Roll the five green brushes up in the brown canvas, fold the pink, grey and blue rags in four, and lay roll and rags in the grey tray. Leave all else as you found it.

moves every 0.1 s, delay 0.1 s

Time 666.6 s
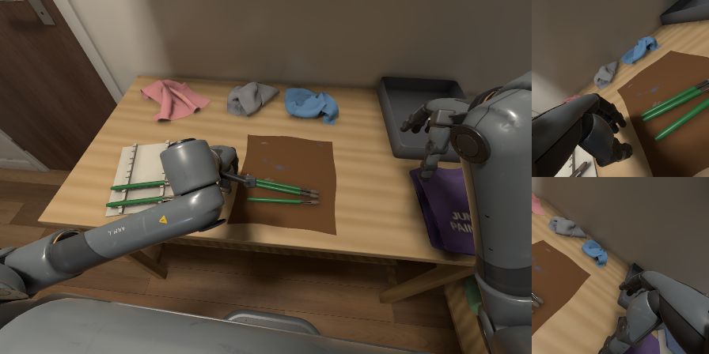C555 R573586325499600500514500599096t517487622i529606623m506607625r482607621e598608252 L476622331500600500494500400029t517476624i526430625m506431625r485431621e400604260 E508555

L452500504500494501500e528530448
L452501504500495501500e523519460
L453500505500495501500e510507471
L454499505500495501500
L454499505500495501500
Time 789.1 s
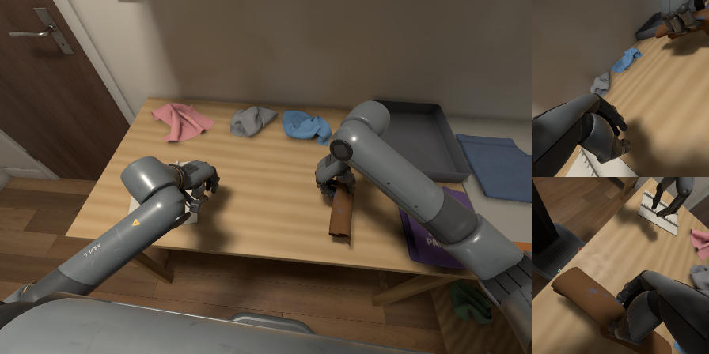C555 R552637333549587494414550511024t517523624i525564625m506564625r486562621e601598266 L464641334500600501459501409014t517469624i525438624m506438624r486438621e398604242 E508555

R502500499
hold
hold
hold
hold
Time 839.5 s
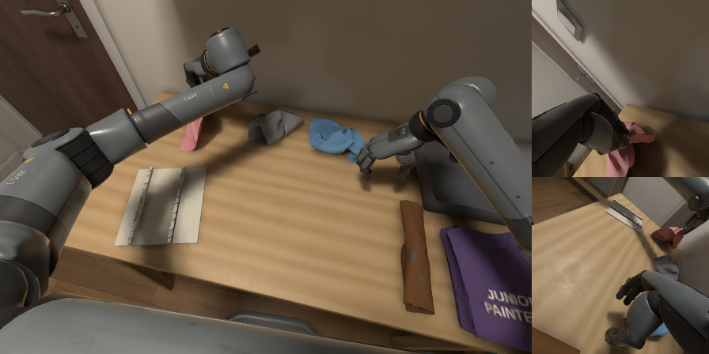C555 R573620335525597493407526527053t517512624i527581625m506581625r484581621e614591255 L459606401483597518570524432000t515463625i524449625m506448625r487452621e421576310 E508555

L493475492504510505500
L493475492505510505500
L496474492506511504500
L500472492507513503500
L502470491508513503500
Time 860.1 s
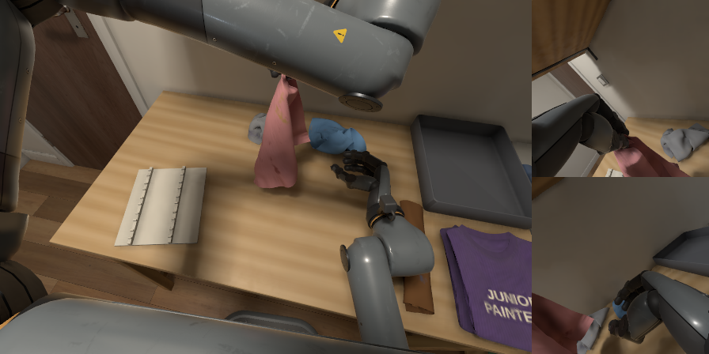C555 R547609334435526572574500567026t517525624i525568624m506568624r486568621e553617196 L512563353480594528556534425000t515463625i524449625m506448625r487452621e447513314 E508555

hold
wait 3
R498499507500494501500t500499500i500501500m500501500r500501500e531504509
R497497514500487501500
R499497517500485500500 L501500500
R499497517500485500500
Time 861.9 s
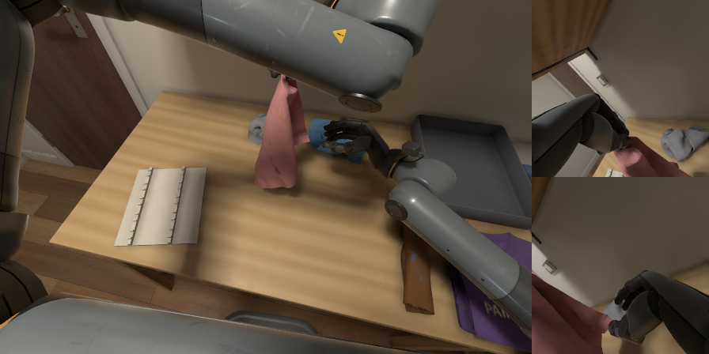C555 R539606352407525525526500597028t517525624i526569624m506569624r485569621e614598234 L512563353480594528556534425000t515463625i524449625m506448625r487452621e447513314 E508555

R488503503
R488503503500499500500
R488502503
R487502503
R487503503
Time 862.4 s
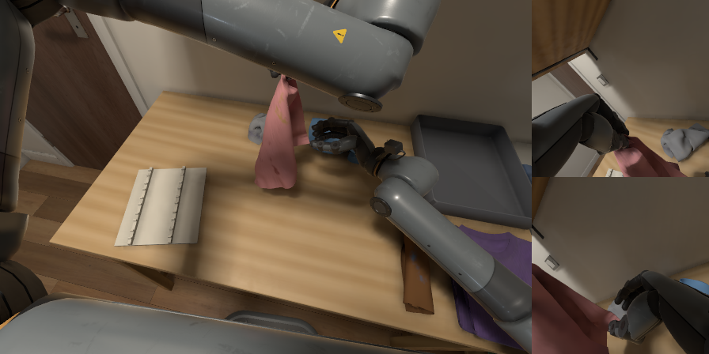C555 R532607354406526523524500597028t517525624i526569624m506569624r485569621e609603237 L512563353480594528556534425000t515463625i524449625m506448625r487452621e447513314 E508555

R488502504500499500500
R488502504
R489502503
R493502501
hold
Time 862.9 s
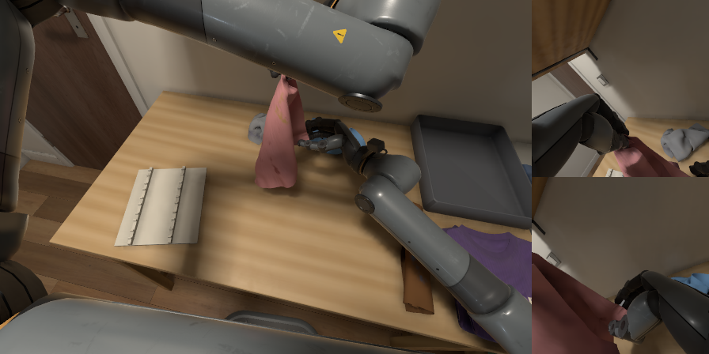C555 R525608355406526522523500597028t517525624i526569624m506569624r485569621e604607240 L512563353480594528556534425000t515463625i524449625m506448625r487452621e447513314 E508555

hold
hold
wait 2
Rt500503500i500498500m500498500r500497500
Rt500505500i500496500m500495500r500495500
Rt500505500r500495500
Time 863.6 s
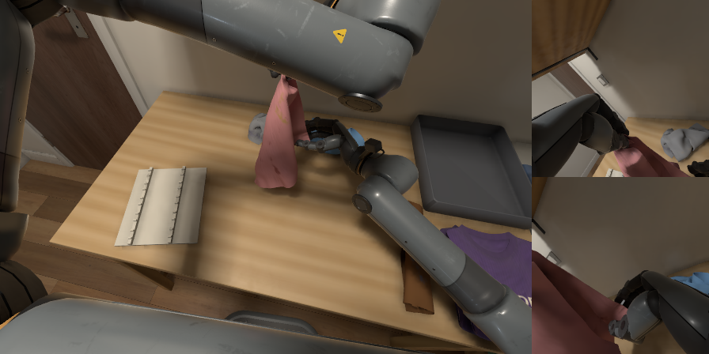C555 R525609355406526522523500597026t517526624i525568624m506568624r486568621e604607240 L512563353480594528556534425000t515463625i524449625m506448625r487452621e447513314 E508555

Rt500504500i500496500m500495500r500495500
Rt500504500i500496500m500495500r500495500
Rt500504500i500496500m500495500r500495500
Rt500504500i500496500m500495500r500495500
Rt500504500i500496500m500495500r500495500
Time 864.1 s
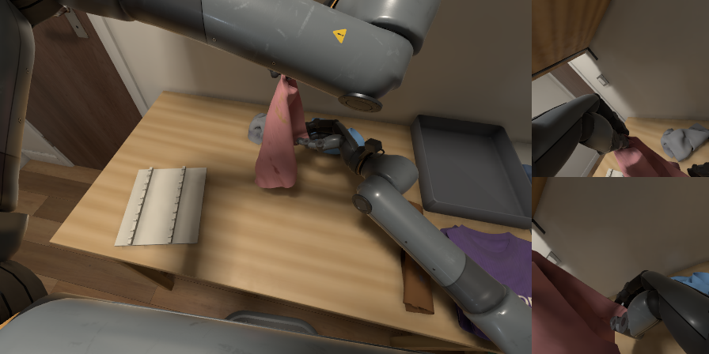C555 R525609355406526522523500597012t517533624i525562624m506560624r486560621e604607240 L512563353480594528556534425000t515463625i524449625m506448625r487452621e447513314 E508555

Rt500504500i500496500m500495500r500494500
Rt500504500i500496500m500495500r501494500
Rt500504500i500495500m500495500
Rt500504500i500495500
Rt500505500i500495500m500495500r500496500
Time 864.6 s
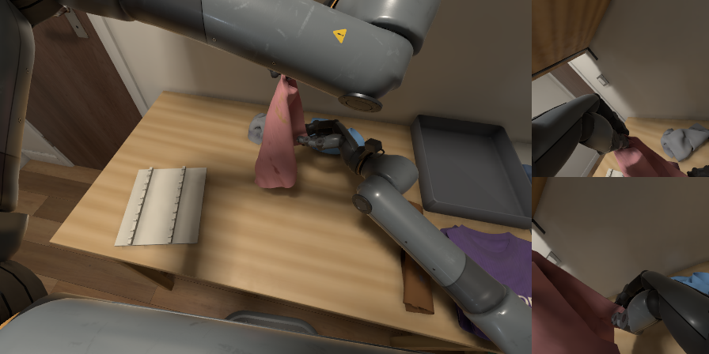C555 R525609355406526522523500597000t517538624i524556625m506552625r487552621e604607240 L512563353480594528556534425000t515463625i524449625m506448625r487452621e447513314 E508555

Rt500505500i499495500m500495500r500496500
Rt500507499i499494499
Rt500505499i500496499m500497499
Rt501512497i499494498m500495498
Rt502517495i499491497m500493497
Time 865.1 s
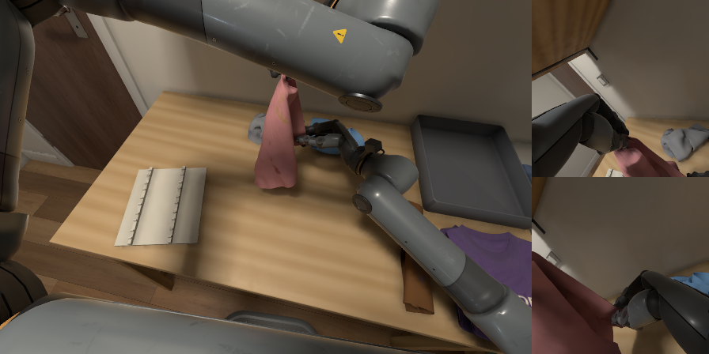C555 R525609355406526522523500597000t516538625i524554626m506551627r487548621e604607240 L512563353480594528556534425000t515463625i524449625m506448625r487452621e447513314 E508555

Rt502519493i499489496m500492496
Rt502519493
hold
hold
hold
hold
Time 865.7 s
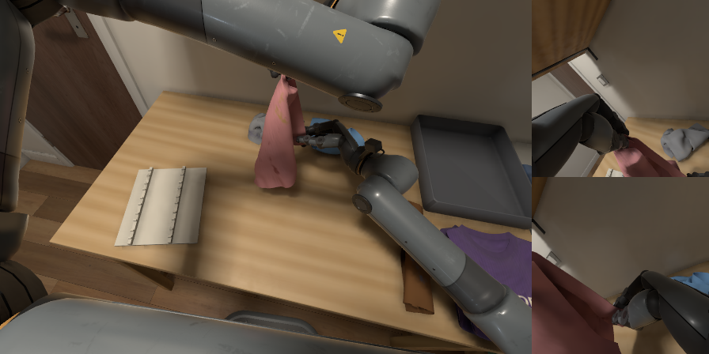C555 R525609355406526522523500597000t516539625i524553626m506551626r487548621e604607240 L512563353480594528556534425000t515463625i524449625m506448625r487452621e447513314 E508555

hold
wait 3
R505495499500500496500 L499501500499505499500e493491495
R509490497501500492500 L497501500499510498500e486485491
R510488496501500490500 L496500500500511498500e483484489
R510488496501500490500 L497501500500512498500e483487489
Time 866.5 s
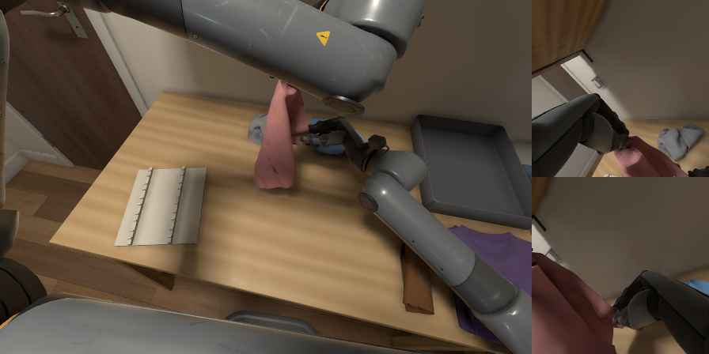C555 R529606354409535523523497597000t516539625i524553626m506550626r487548621e607604240 L511563353485595529548533418000t515463625i524449625m506448626r487452621e442508311 E508555

R511488497501500490500 L497502500499512498500
R511489497501500490500 L497502500499512498500
R510489497501500491500 L497501501499512498500
R510488497501500491500 L497501501499512498500
R510489497501500490500 L497501500499511498500
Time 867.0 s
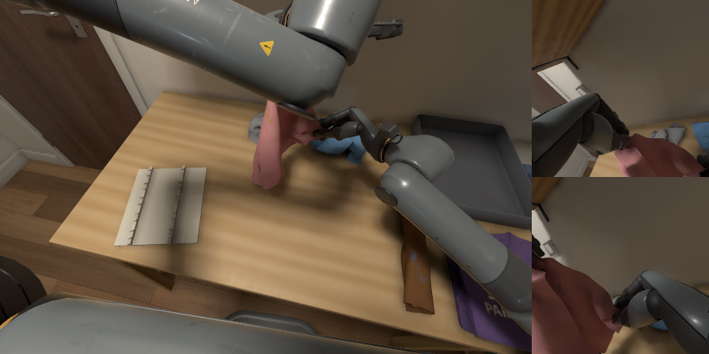C555 R535600353417551524522491597000t516539625i524553626m506550626r487548621e614597240 L510564353495595530529530409000t515463625i524449625m506448626r487452621e430508308 E508555

R510489497501500490500 L496502500499511498500
R510489497501500491500 L497502501499512498500
R510489497501501491500 L497502501500512498500
R508488496501501490500 L497504501500512497500
R507487496500500490500 L497506501499512497500
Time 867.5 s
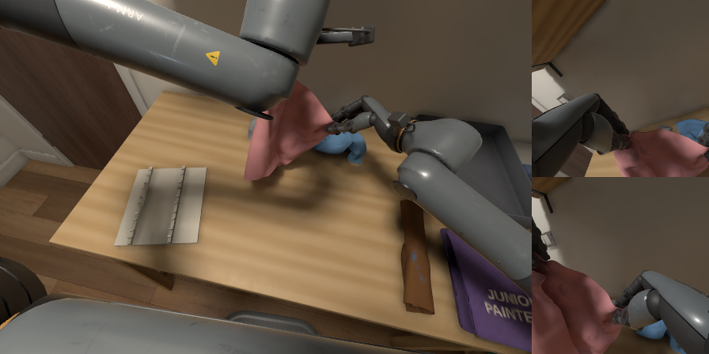C555 R541594351428565526521485597000t516539625i524553626m506550626r487548621e619590241 L509566354506596528509528404000t515463625i524449625m506448626r487452621e419512305 E508555

R506486497500500490500e510480506 L497507500499511498500
R506486498501500490500e509482505 L498508500499511498500
R505486497501500490500e507484505 L498508501499512498500
R506487497501500491500e506484505 L498507501499512498500
R505486497501500491500 L498507501499512498500
